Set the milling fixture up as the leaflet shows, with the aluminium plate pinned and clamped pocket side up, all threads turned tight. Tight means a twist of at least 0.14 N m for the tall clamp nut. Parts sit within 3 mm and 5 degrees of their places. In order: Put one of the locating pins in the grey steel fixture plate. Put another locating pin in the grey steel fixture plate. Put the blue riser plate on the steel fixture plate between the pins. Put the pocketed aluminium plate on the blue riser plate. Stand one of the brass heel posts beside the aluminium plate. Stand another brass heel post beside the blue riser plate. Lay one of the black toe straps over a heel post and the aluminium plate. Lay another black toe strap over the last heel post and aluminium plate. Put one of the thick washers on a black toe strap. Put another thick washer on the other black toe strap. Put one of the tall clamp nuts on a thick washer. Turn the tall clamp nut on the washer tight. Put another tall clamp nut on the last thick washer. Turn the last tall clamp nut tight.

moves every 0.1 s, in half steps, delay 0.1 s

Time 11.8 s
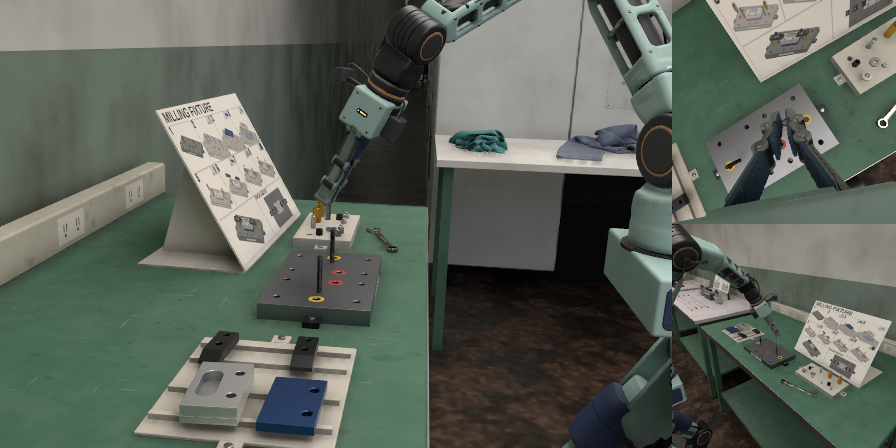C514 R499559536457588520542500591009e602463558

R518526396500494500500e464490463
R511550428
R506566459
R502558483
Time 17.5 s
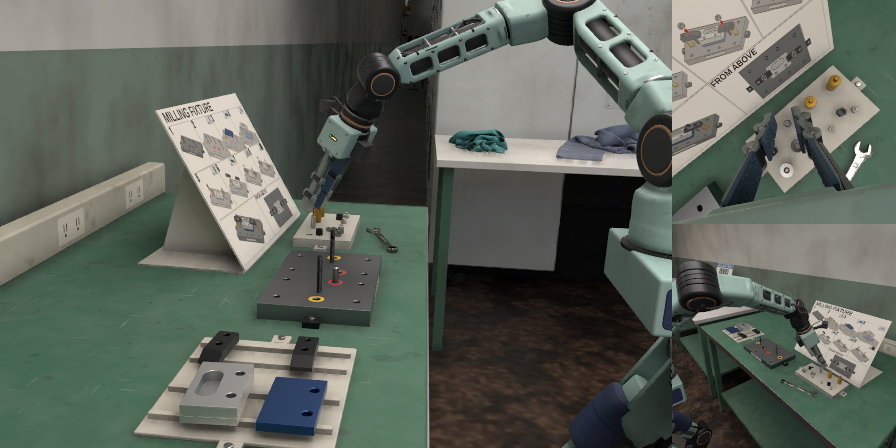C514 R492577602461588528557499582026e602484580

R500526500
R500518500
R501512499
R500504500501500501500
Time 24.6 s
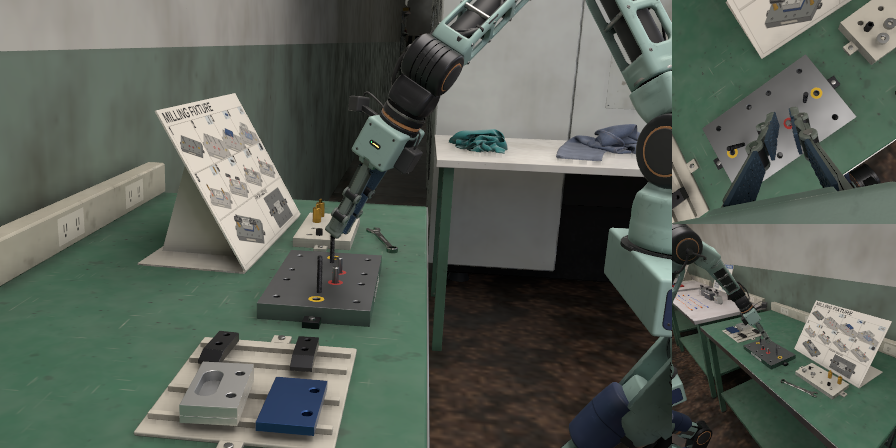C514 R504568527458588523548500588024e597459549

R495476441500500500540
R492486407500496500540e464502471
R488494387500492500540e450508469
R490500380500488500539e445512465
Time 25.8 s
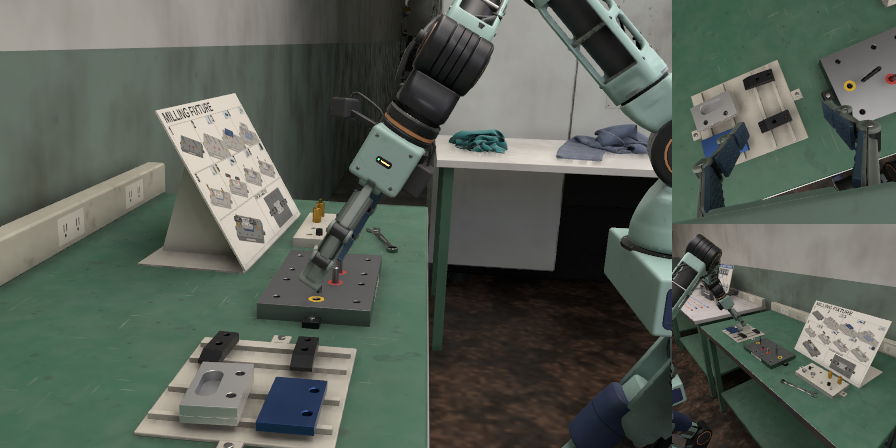C514 R498565457454588512524499597109e568467522

R491506376499484501500e458540425
R491514381499486501500e464542425
R492532401499490501500e465546429
R492552424e469548440
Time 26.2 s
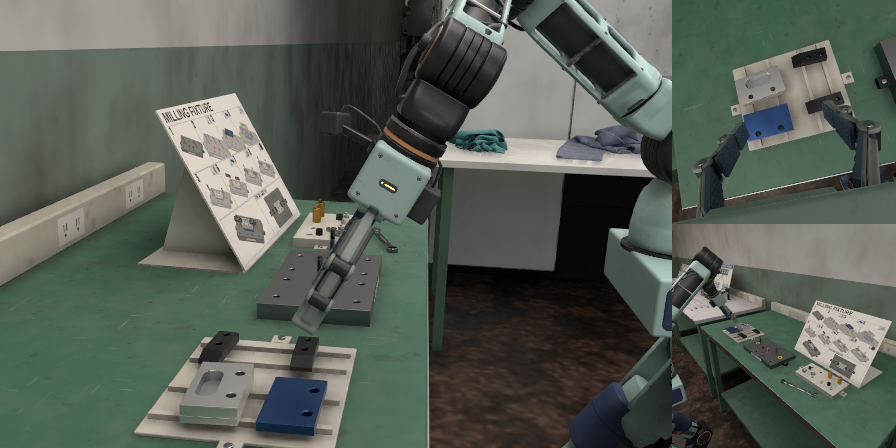C514 R496567430453588507514499599109e558476506

R495554456
R498540484
R500522500
hold
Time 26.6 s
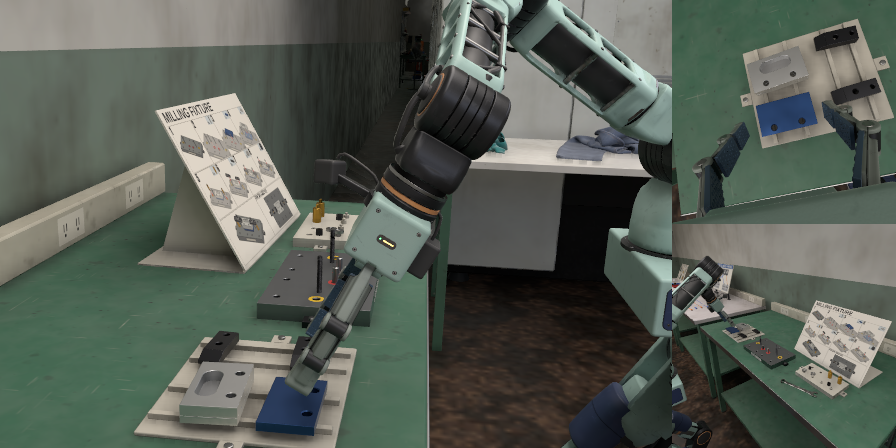C514 R495577422453588507513499599109e553485496

R499500501
hold
hold
hold
R496512502
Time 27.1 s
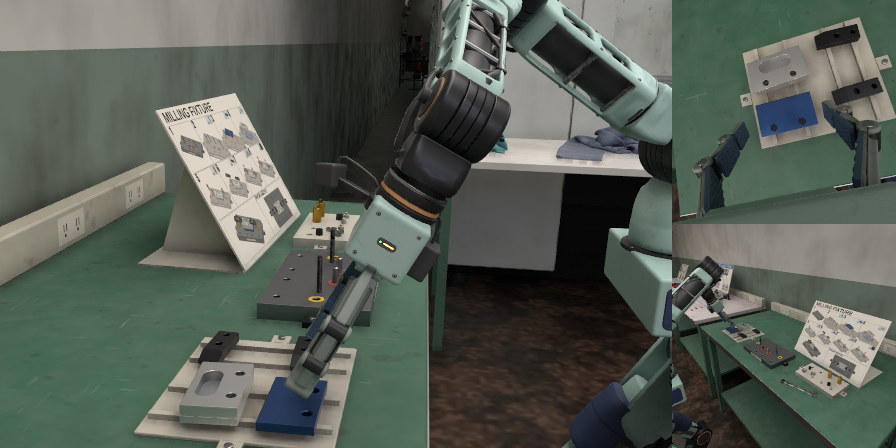C514 R495578422453588506513500599109e553485496

R493526502
R492536500
R494538500
R496532502500500500500
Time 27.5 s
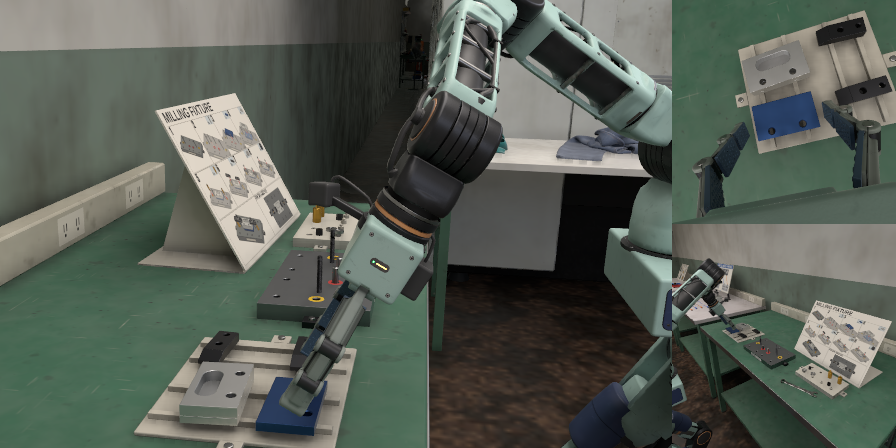C514 R493584422453588506513500599109e552487495

R499526501
hold
hold
R500500500
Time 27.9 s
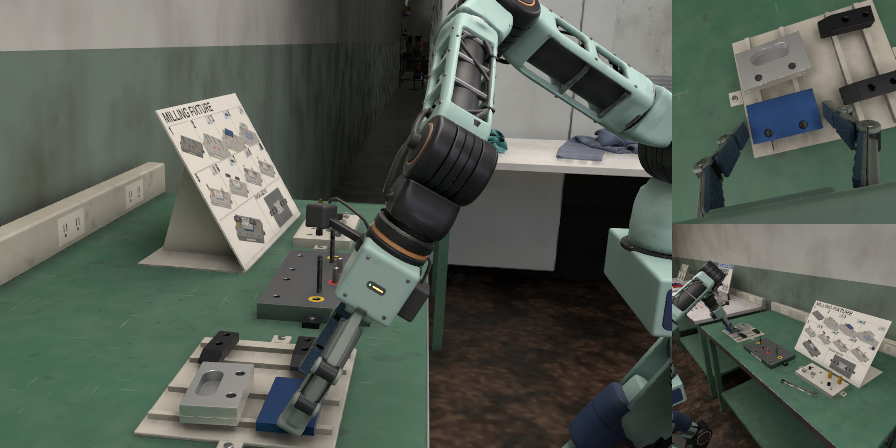C514 R493588422453588507513499599109e550490494

hold
R500500500500500500480
hold
hold
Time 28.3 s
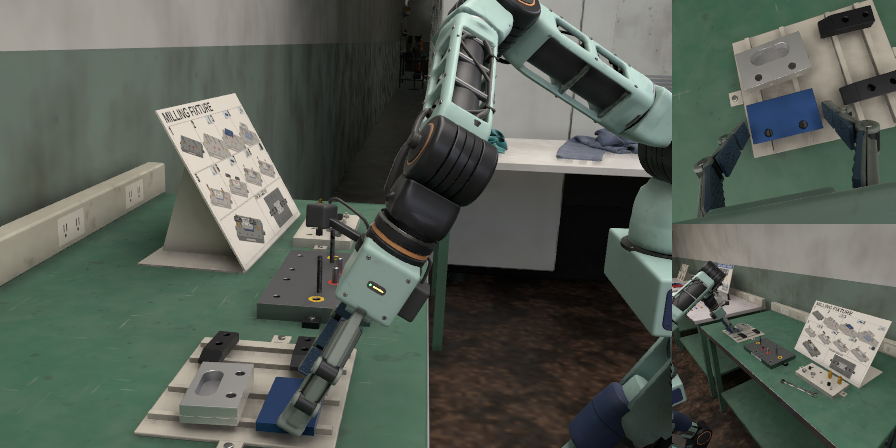C514 R493588422453588506513500599108e550490494

hold
hold
hold
R500498500
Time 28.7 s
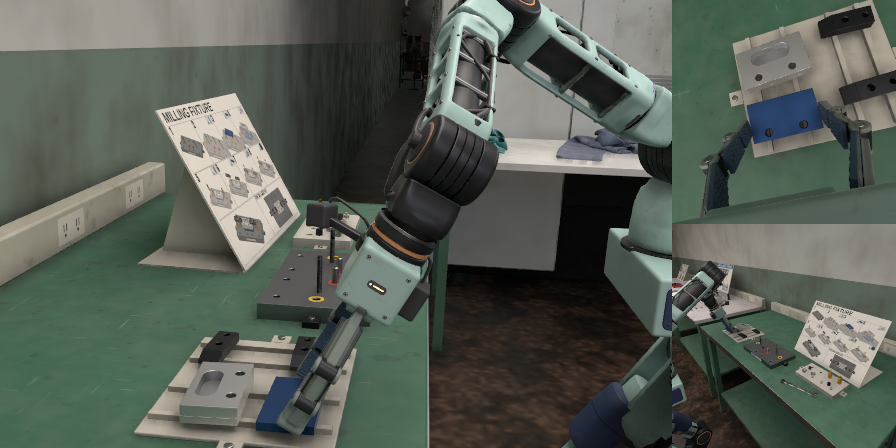C514 R493588422453588506513500599099e550490494

R500482500e500496506
R499458501e507486510
R500430508e516468518
R502414521e525456529
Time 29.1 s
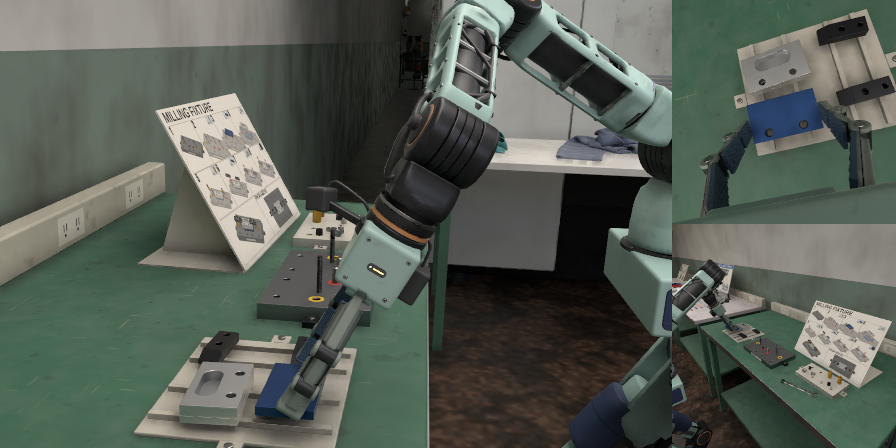C514 R493584422453588506513500599099e551488495

R504420554e530448553
R507440586e535446577
R507468612e538450588
R508490617e539458587
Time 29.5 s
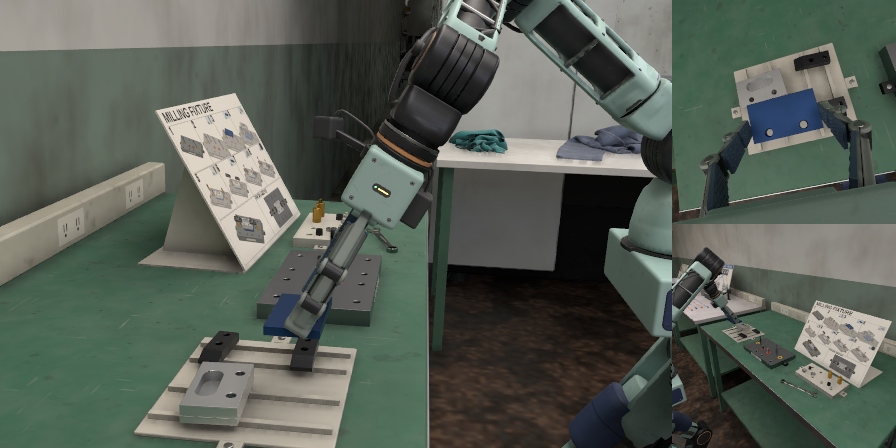C514 R494567436452588506512500599099e557477507

R508500620e543464585
R508500617e547470578
R508500620e553472575
R509500619e554476571
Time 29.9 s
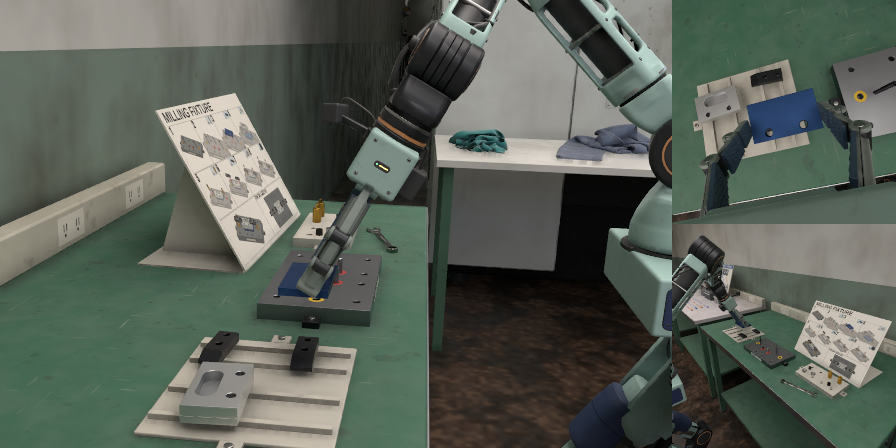C514 R496566463452588506512500599099e568469526

R509500619e558480566
R508500617e561484563
R509500619e561488561
R509500616e560492556
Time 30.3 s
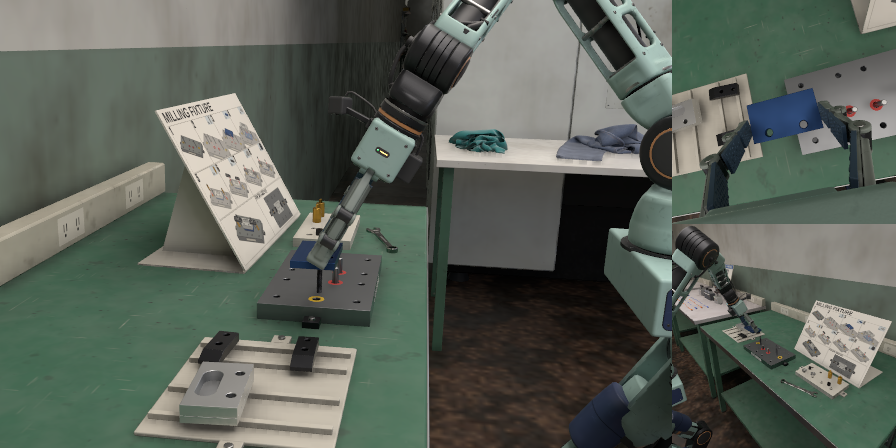C514 R498566486453588506512500599099e581464542

R508500620e562498556
R508506617e557504554
R507526597e534512543
R503544572e511516532
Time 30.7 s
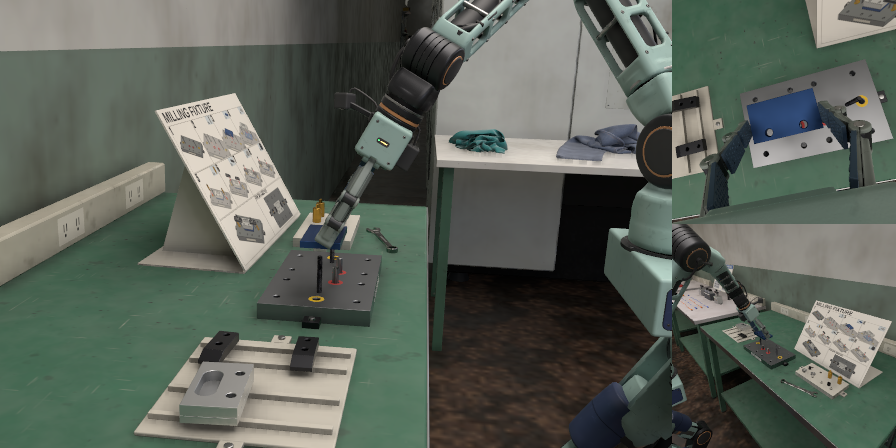C514 R500567515453588505512500599099e594463555

R502546538e493516516
R502538516e486512506
R500518503e489504500
R500504500501500501500e496500499
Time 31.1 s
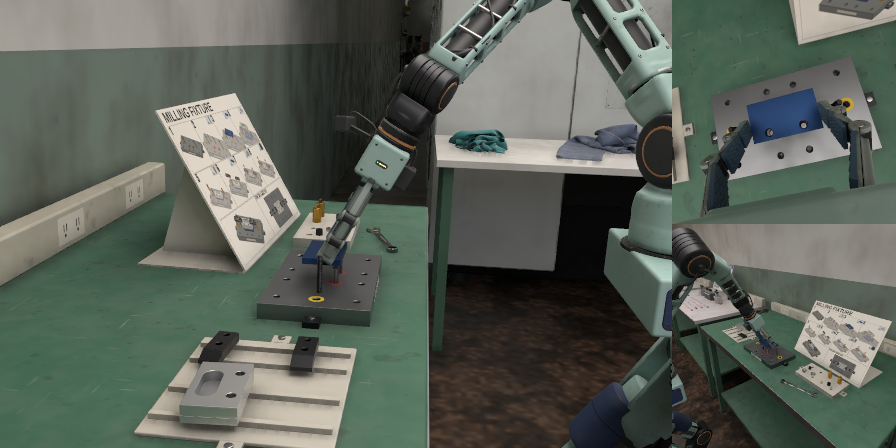C514 R501577522453588506513500599099e595467560

hold
hold
R501500499
R503504500
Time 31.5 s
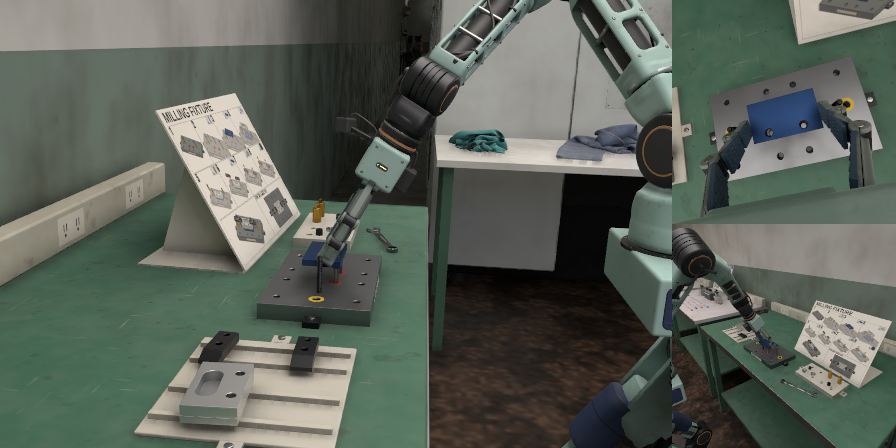C514 R501577522453588506513500599099e594467559

R503506500
R501506501
R501506501
R500508500
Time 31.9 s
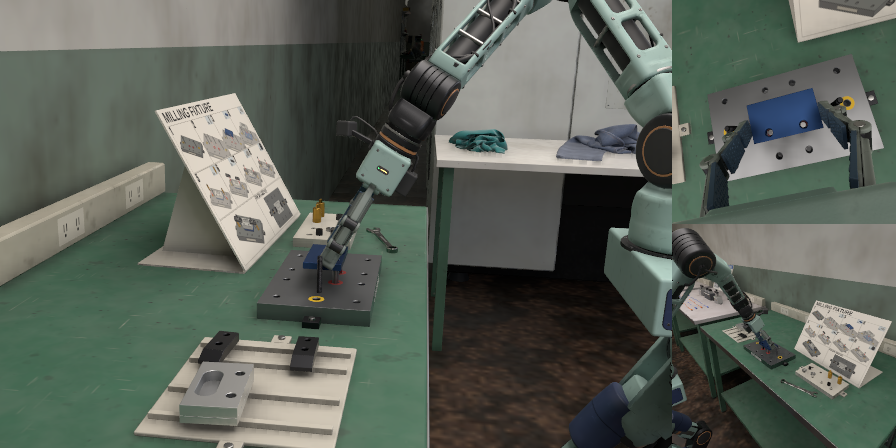C514 R501578522453588506513500599099e594467559

R500508500501500499500
R500510500
R500510500
R500508500
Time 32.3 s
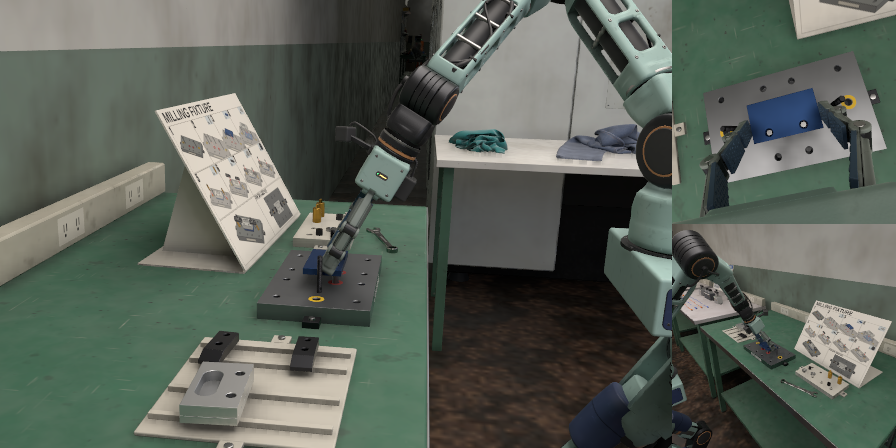C514 R501580522453588507513499599099e592468560

R501508499
R500510500
R500510500
R500510500
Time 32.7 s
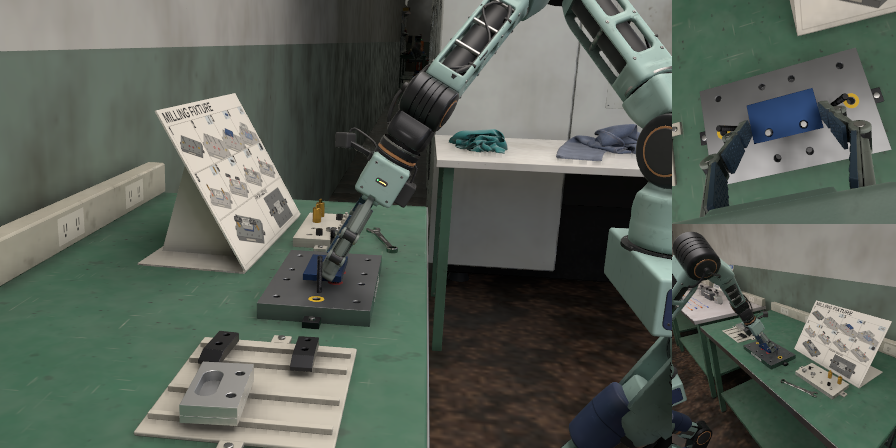C514 R501583522453588507513499599099e591469560

R500508500
R501510501
R501510501
hold
